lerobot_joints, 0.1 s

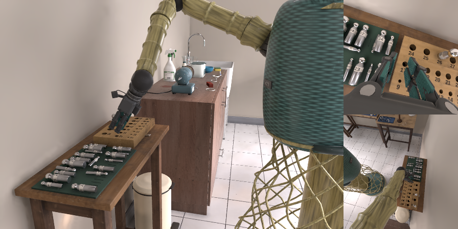R joints 119 31 36 116 60 53 114, 756 -197 96, 48 -17 -86, -32 -95 1, 31. Torso joints 694. Camera 631 941 510, -9 -95 -31, -100 9 0
{"j1.pos": 119.4, "j2.pos": 31.2, "j3.pos": 35.6, "j4.pos": 116.2, "j5.pos": 60.3, "j6.pos": 52.8, "j7.pos": 113.7, "grip.pos": 27, "t1.pos": 694.3}

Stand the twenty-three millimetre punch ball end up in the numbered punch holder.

{"j1.pos": 118.9, "j2.pos": 29.1, "j3.pos": 37.5, "j4.pos": 110.9, "j5.pos": 76.9, "j6.pos": 49.4, "j7.pos": 101.7, "grip.pos": 27, "t1.pos": 694.2}
